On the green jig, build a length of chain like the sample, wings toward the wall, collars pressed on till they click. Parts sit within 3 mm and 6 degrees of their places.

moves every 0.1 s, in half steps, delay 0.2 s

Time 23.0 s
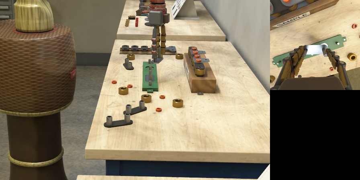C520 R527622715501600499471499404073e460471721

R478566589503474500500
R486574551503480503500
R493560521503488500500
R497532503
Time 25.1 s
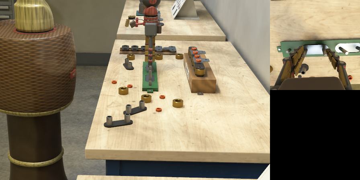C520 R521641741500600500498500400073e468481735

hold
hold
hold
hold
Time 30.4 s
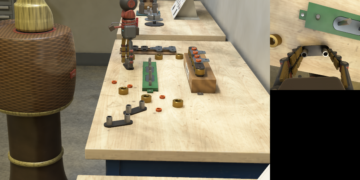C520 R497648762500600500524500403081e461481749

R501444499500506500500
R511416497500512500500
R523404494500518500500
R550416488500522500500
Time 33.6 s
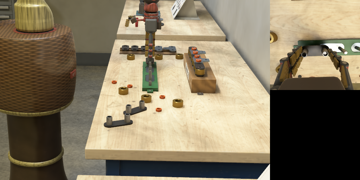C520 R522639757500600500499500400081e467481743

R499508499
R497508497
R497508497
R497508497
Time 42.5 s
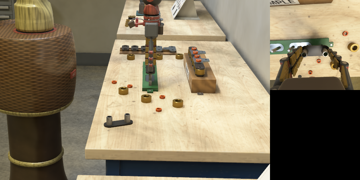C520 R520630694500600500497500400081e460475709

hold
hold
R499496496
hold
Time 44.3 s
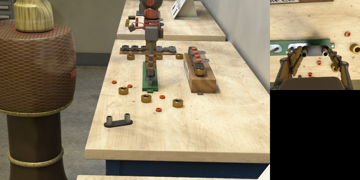C520 R520635694500600500497500400081e463478708

R497508500
R496508499
R499508499
R499508499
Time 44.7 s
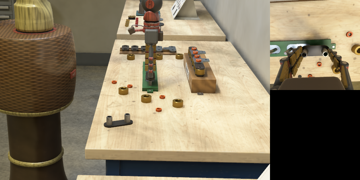C520 R520637694500600500497500400081e465480708

R499508499
R499506499
R497508497
R496508499
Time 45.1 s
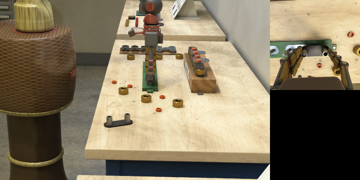C520 R520640694500600500498500400081e466481708

R497508500
R499508499
R499508499
R496506499
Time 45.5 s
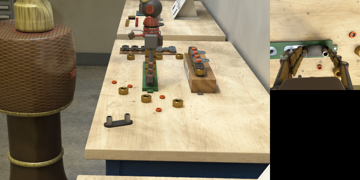C520 R519642694500600500497500400081e467483707

hold
R497498500
hold
hold
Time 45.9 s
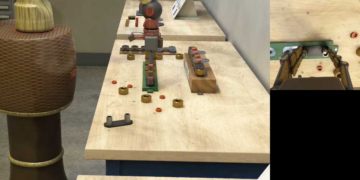C520 R520644694500600500497500400081e468484707

R499498499499500499510
hold
hold
R499500499500500500500
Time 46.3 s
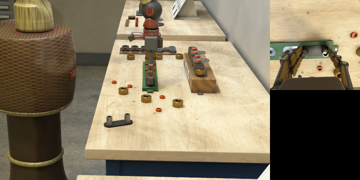C520 R520644694500600500498500400081e468484707

hold
R496496499
R496494499
R496472499
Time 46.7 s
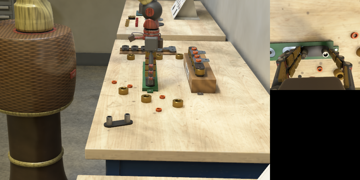C520 R520645694500600500498500400091e468484707

R497446497500500500506
R493424479500508500500
R483422452500516500500
R474442419500526500500
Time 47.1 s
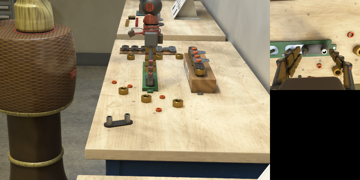C520 R519638694500600500497500400091e466481708

R468468397500530500500
R463490385501536501500
R465496382500538500500
R464498384499540501500
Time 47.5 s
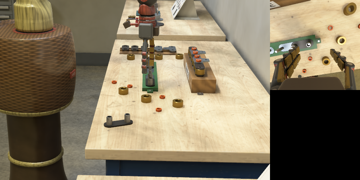C520 R514628677500600500480500402097e457474702

R463498385499540501500
R461498387499540501500
R461498387497542500500
R463498388497542500500
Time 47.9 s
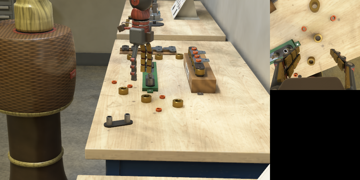C520 R507628654500600501454501411097e453475690

R464498389499542501500
R464498387499540501500
R464500387499540501500
R463504388497540500500
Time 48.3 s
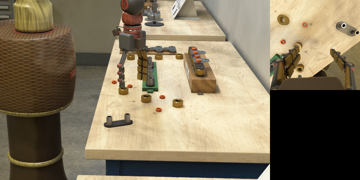C520 R500628632500600501430501428097e450478679

R464508389497538500500
R464520392497536500500
R467532398499534501500
R475544426499528501500
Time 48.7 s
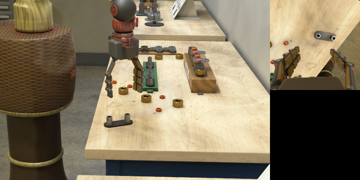C520 R493630609500600501414501449097e446483666

R486548457497518500500
R493534487497510500500
R497512500
hold
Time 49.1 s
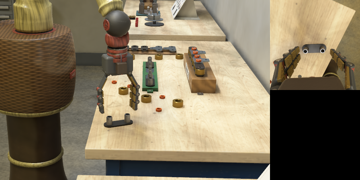C520 R488639595500600501406500465097e446493655

hold
hold
hold
hold
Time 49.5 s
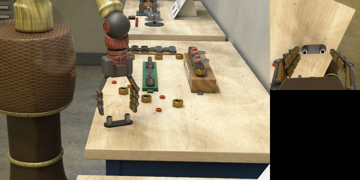C520 R488640596500600500406500466097e446494655

R499496504
hold
hold
hold
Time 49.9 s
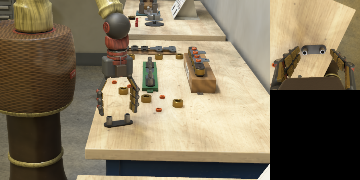C520 R488640596500600500406500466097e446494655

R500514511
R503530517500498500500
R501538516
R503530506
R499516504
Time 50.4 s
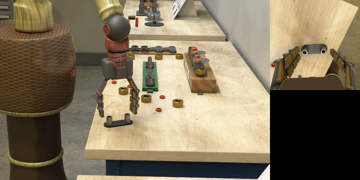C520 R488643597500600500406500465097e447496655

R497504503
hold
R499496501499500499475
hold
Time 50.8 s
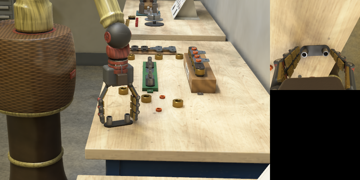C520 R489648598500600500406500465097e448499653

hold
hold
hold
hold
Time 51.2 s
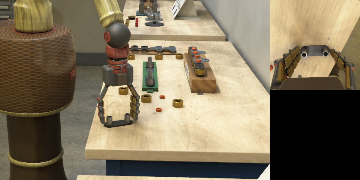C520 R489648598500600500406500465097e448499653

hold
hold
hold
hold
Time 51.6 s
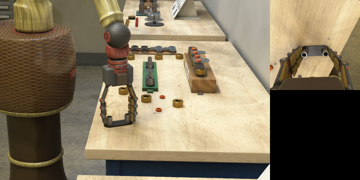C520 R489648598500600500406500465082e448499653

R499492504
R499466507500496500500
R501436513500492500500
R508412537500486500500
